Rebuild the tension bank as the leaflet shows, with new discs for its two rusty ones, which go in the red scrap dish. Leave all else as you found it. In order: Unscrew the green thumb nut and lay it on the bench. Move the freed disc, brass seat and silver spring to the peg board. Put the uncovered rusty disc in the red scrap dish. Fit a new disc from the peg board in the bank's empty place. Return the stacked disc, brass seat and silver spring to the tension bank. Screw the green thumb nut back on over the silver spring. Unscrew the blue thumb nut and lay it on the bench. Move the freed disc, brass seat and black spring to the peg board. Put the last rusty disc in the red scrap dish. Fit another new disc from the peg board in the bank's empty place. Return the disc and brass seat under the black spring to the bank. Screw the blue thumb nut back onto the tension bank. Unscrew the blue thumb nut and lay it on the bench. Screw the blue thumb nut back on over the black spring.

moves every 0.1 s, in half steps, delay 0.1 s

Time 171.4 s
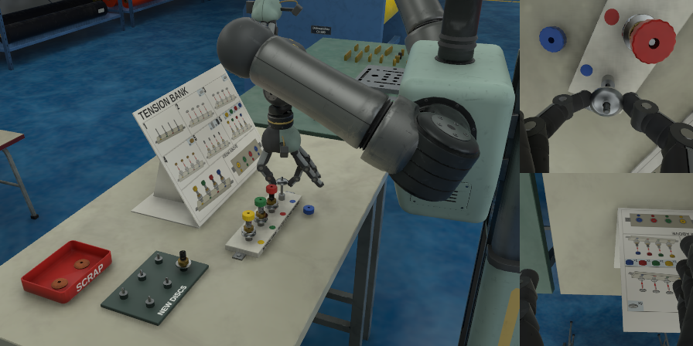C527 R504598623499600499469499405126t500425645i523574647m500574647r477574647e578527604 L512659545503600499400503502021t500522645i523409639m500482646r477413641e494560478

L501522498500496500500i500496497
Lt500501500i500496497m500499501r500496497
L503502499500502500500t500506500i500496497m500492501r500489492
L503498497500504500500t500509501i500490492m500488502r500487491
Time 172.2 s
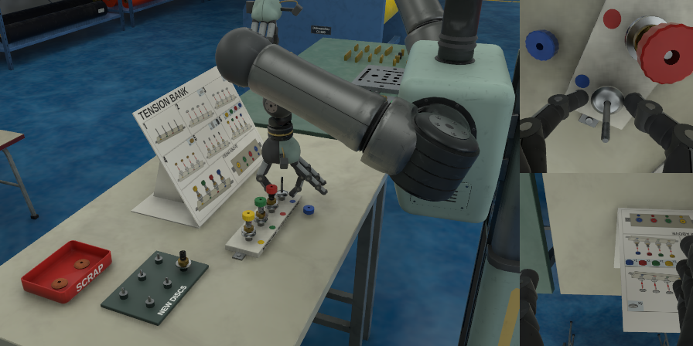C527 R504599623499600499469499405126t500425645i523574647m500574647r477574647e578527604 L512665545504600499400504502034t500527645i523398630m500475647r477399630e494563480

L501476498t500501500r500497497
L501454498r500497497
L502430496e512456486
L502418496e516448483
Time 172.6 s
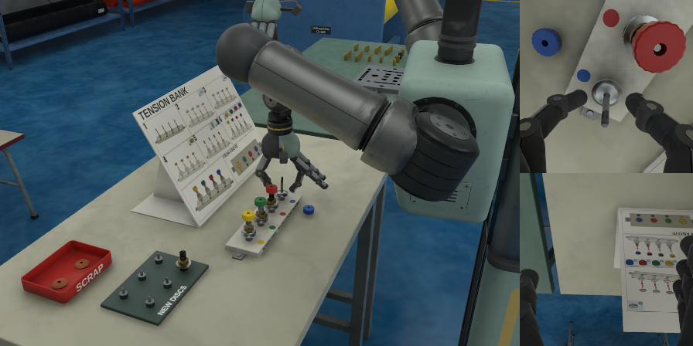C527 R504599623500600499469499405126t500425645i523574647m500574647r477574647e577527604 L512660545504600499400504502035t500528645i523397629m500474647r477399631e494561479

L491428485r500497497
L480454470
L457478443
L438496416
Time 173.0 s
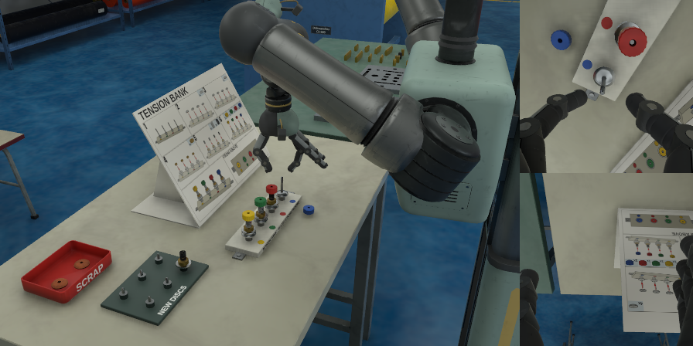C527 R504598623499600499469499405126t500425645i523574647m500574647r477574647e577527604 L510646543504600499400504502036t500528645i523397629m500474647r477400631e496552473

L426504398
L418504390e474498396
L416504389e482498397
L418506390e489502402
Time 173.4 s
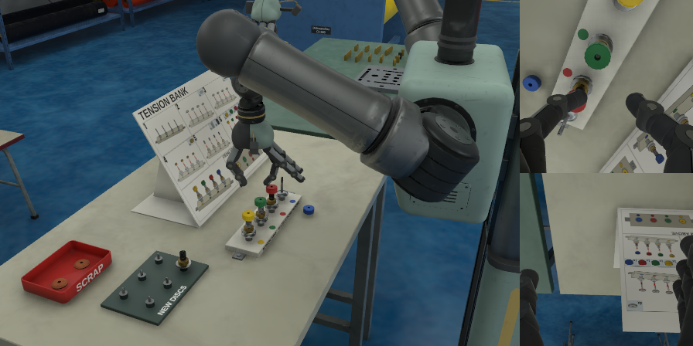C527 R503598623500600499469499405126t500425645i523574647m500574647r477574647e577527604 L491646519504600500400504502036t500528645i523397629m500474647r477400631e488551445

L418506390e494506404
L416504389e501506409
L420504391e505508420
L425506399e506510433
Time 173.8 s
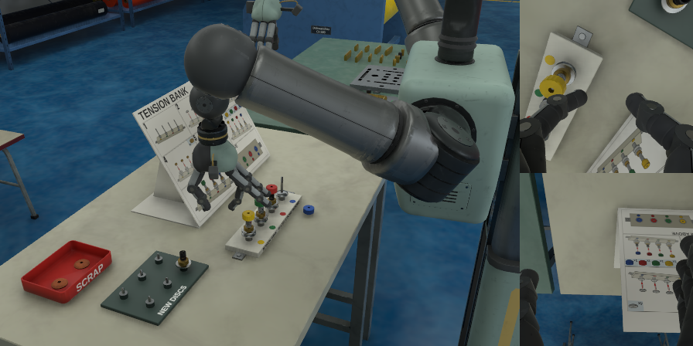C527 R504599623499600499469499405126t500425645i523574647m500574647r477574647e578527604 L473648495504600500400504502036t500528645i523397629m500474647r477400631e488552425

L438514416499498502500e503512451
L456524439
L476536464
L489540485
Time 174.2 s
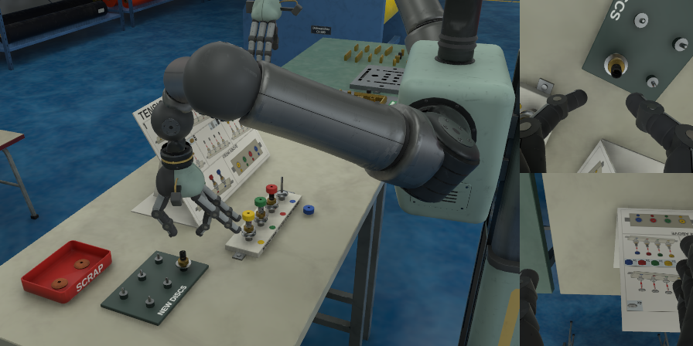C527 R504598623499600500469499405126t500425645i523574647m500574647r477574647e578527604 L461651480504600500400504502036t500528645i523397629m500474647r477400631e488554417

L498526495
hold
L503498499
hold
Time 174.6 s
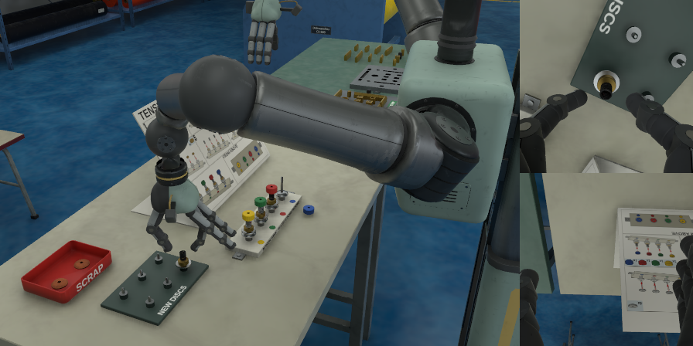C527 R504599623500600500469499405126t500425645i523574647m500574647r477574647e578527604 L459657478504600500400504501036t500528645i523397629m500474647r477400631e487558416

hold
hold
L501498503
L501498503
hold
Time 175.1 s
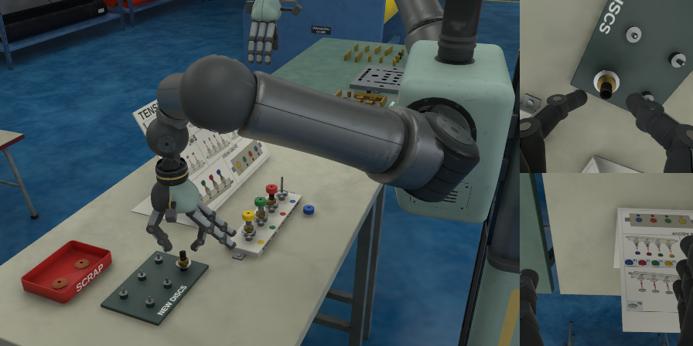C527 R504598623500600500469499405126t500425645i523574647m500574647r477574647e578527604 L459657478503600500400503501036t500528645i523397629m500474647r477400631e487557416

hold
L504520500
L506540500
L504548500500498500500
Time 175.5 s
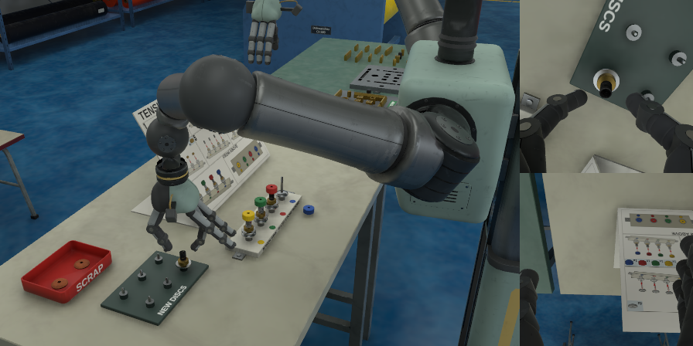C527 R504598623499600500469499405126t500425645i523574647m500574647r477574647e578527604 L459658478503600500400503501036t500528645i523397629m500474647r477400631e487558416

L501542498t500498500m500502500r500498498
L503526499t500495500m500506500
L503506499500502500500t500495500
Lt500495500m500506500
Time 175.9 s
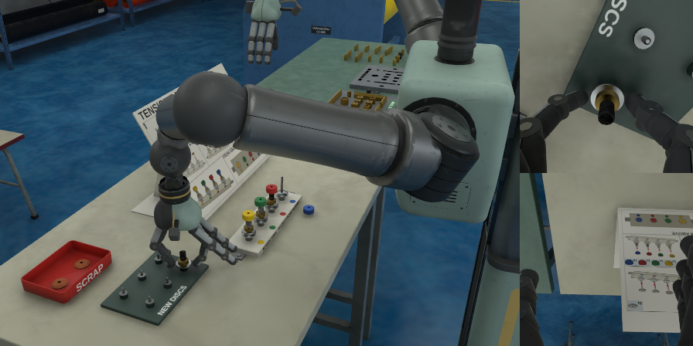C527 R504599623500600500469499405126t500425645i523574647m500574647r477574647e578527604 L460668478504600499400504501030t500525645i523397629m500478647r477400632e484563418

Lt500499500m500506500
Lt500497499m500504498
Lt500495498i500503503m500507497r500501500
L501496498i500505505r500502502
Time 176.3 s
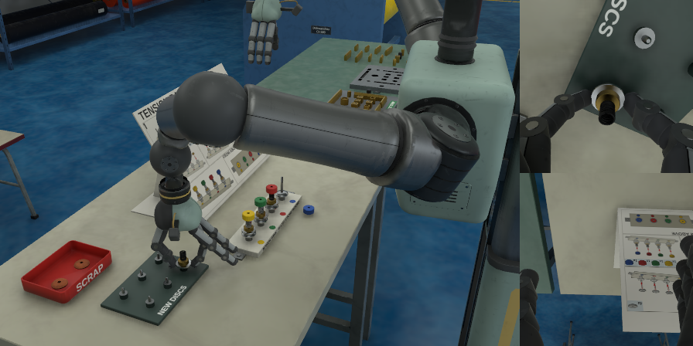C527 R504598623500600500469499405126t500425645i523574647m500574647r477574647e578527604 L460667478504600499400504501026t500524645i523397629m500480647r477401632e484563418

L501484498t500494499i500506505m500507498r500503502
L503468499i500505504r500502501
L503450499i500503502r500501501e512472498
L504436502e515464500
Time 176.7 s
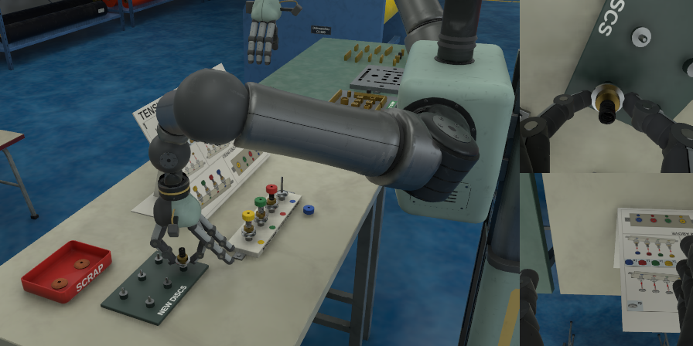C527 R504598623500600500469499405126t500425645i523574647m500574647r477574647e578527604 L460663478504600499400504501025t500523645i523406636m500480647r477408638e486560417

L508430508e514464504
L514434514e511468509
L523450527e508474518
L533464540
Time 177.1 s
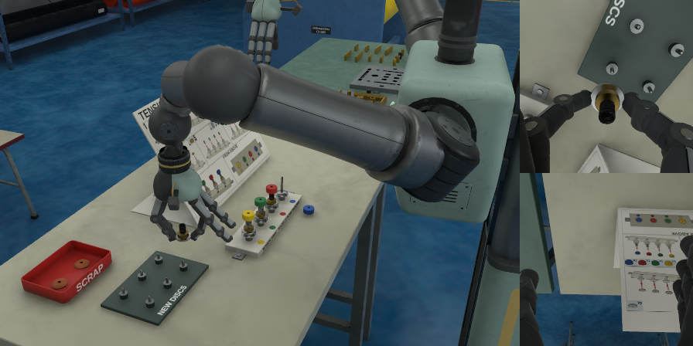C527 R504598623499600500469499405126t500425645i523574647m500574647r477574647e578527604 L461650480504600499400504501025t500523645i523410639m500480647r477406636e489554417

L539480547
L543490553
L543498553
L543500553
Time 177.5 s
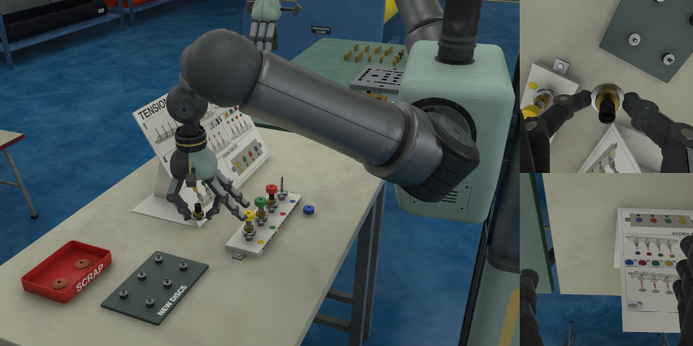C527 R504598623500600500469499405126t500425645i523574647m500574647r477574647e578527604 L470645492504600499400504501025t500523645i523410639m500480647r477406636e488551426

L543502553
L545500553e498496547
L544500551e500496548
L543500553e500498548
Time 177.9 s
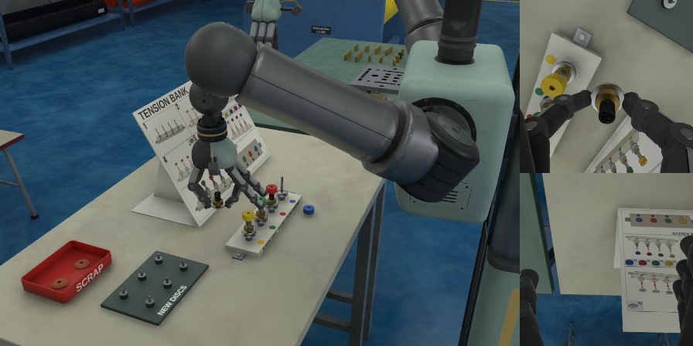C527 R504599623500600500469499405126t500425645i523574647m500574647r477574647e578527604 L479646504504600499400504501025t500523645i523410639m500480647r477406636e488550436

L543500553503502499500
L543500553
L543500553
L544500551
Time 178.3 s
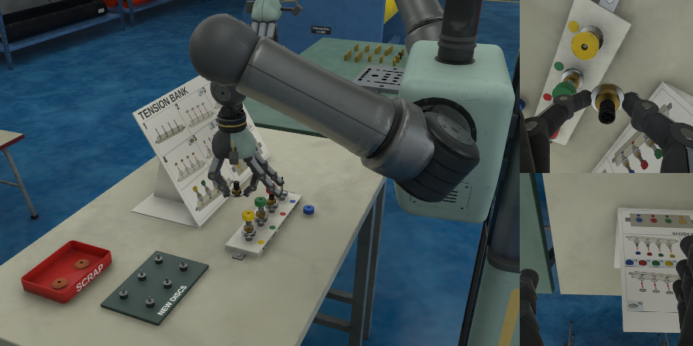C527 R504598623500600500469499405126t500425645i523574647m500574647r477574647e578527604 L487646514504600500400504502025t500523645i523410639m500480647r477406636e488550444

L544500551
L543500553
L544500551
L544500551e517498557
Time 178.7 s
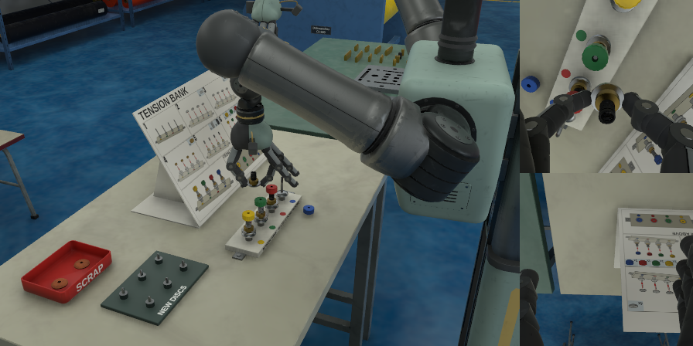C527 R504599623500600500469499405126t500425645i523574647m500574647r477574647e578527604 L496646526504600499400504502025t500523645i523410639m500480647r477406636e489551456

L542500550
L542500550
L544502551
L539506547
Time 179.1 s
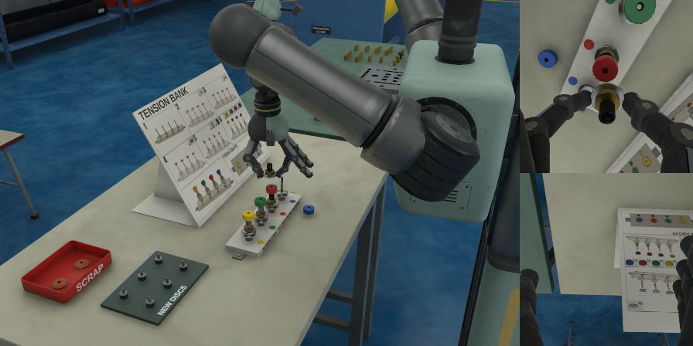C527 R504599623499600500469499405126t500425645i523574647m500574647r477574647e578527604 L507647539504600499400504502025t500523645i523410639m500480647r477406636e494552471

L528518531
L515526515
L507518505
hold
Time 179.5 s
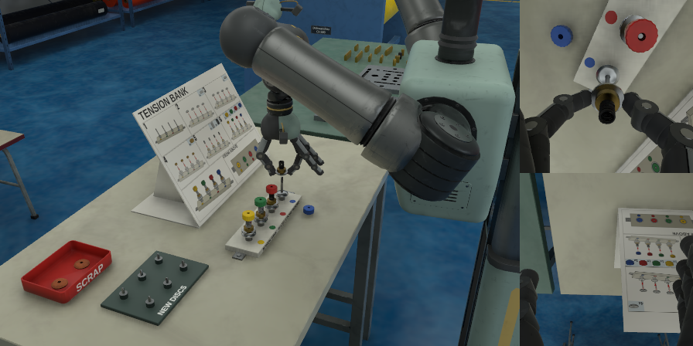C527 R504599623499600499469499405126t500425645i523574647m500574647r477574647e577527604 L512651546504600499400504502025t500523645i523410639m500480647r477406636e496555477

hold
hold
hold
hold
hold
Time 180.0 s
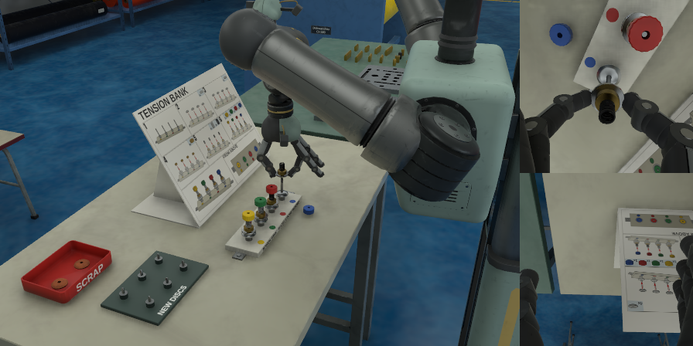C527 R504599623499600499469499405126t500425645i523574647m500574647r477574647e578527604 L512651546504600500400504502025t500523645i523410639m500480647r477406636e496555477

L500498496
hold
L502498496
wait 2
L504498500
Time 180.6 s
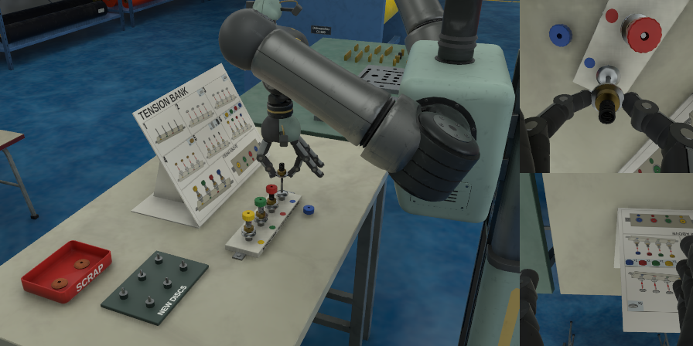C527 R504599623500600499469499405126t500425645i523574647m500574647r477574647e577527604 L512651546504600500400504502025t500523645i523410639m500480647r477406636e496555477

L504500502
L504502502
L503502499
L501504498
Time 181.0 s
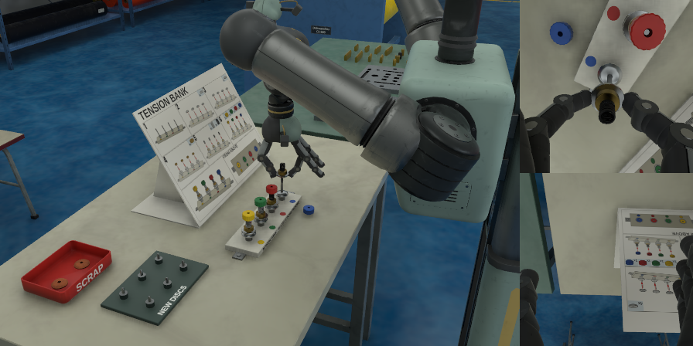C527 R504599623500600499469499405126t500425645i523574647m500574647r477574647e577527604 L512652547504600500400504502025t500523645i523410639m500480647r477406636e496556478

L502506496
hold
hold
hold
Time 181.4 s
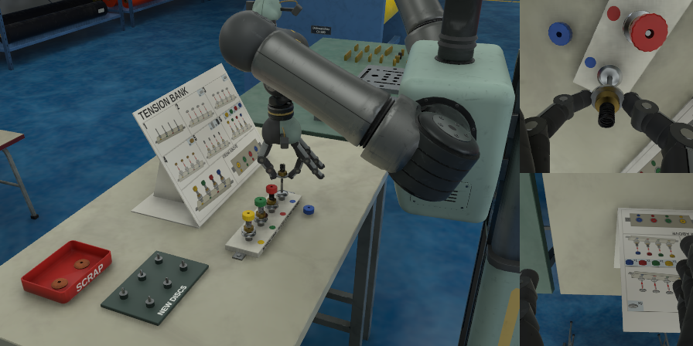C527 R504599623500600499469499405126t500425645i523574647m500574647r477574647e577527604 L512653546504600500400504502025t500523645i523410639m500480647r477406636e496556478

hold
L501492498
L501488498
L501490498
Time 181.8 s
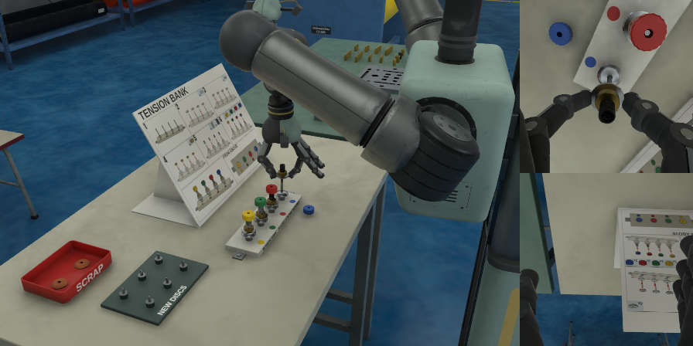C527 R504599623500600499469499405126t500425645i523574647m500574647r477574647e577527604 L512652547504600500400504502025t500523645i523410639m500480647r477406636e496556478

hold
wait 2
L502500496
L502502496
L502506496
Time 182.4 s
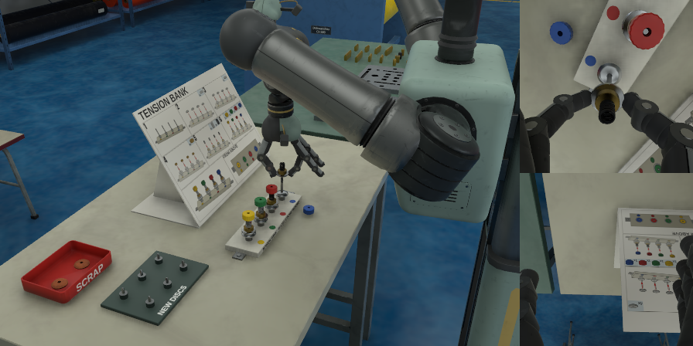C527 R504599623499600499469499405126t500425645i523574647m500574647r477574647e577527604 L512652546504600500400504502025t500523645i523410639m500480647r477406636e496556478

L502508496
hold
hold
hold
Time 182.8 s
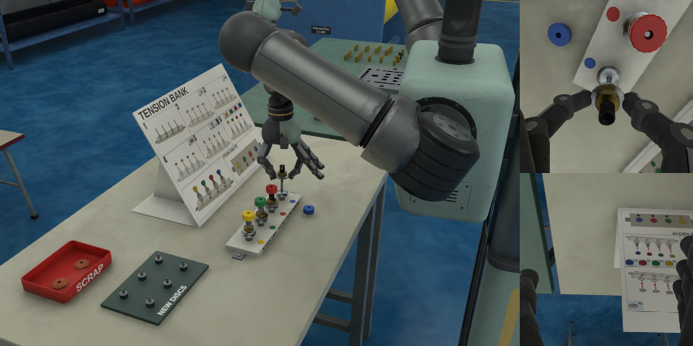C527 R504599623500600499469499405126t500425645i523574647m500574647r477574647e577527604 L512653546504600500400504502025t500523645i523410639m500480647r477406636e496556478

L501508498
L501518498
L501528498
L503532497
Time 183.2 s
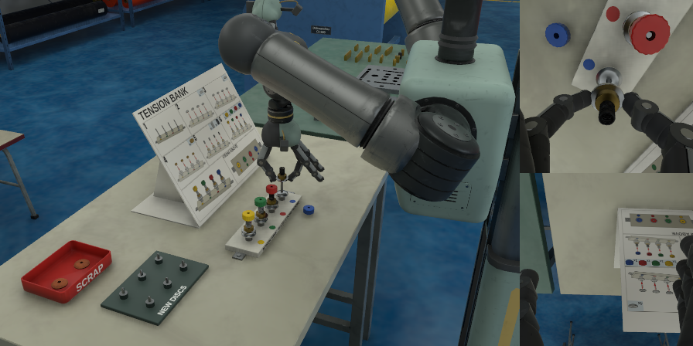C527 R504598623499600499469499405126t500425645i523574647m500574647r477574647e578527604 L512655546504600500400504502025t500523645i523410639m500480647r477406636e495558478

L503530497
L502522496
L503514499500498500500
L503508499500496500500t500496499i500497498m500505499r500501500
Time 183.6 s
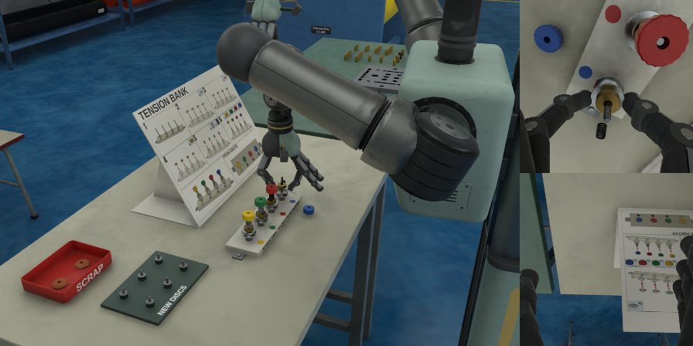C527 R504599623500600499469499405126t500425645i523574647m500574647r477574647e577527604 L512662546504600499400504502025t500523645i523410639m500480647r477406636e494562479

Lt500498500i500499499m500502500r500501500
L502500496502502501500t500501500i500499500m500499500r500499500
Li500501500
L501498498500502500500t500501500i500501501m500499500
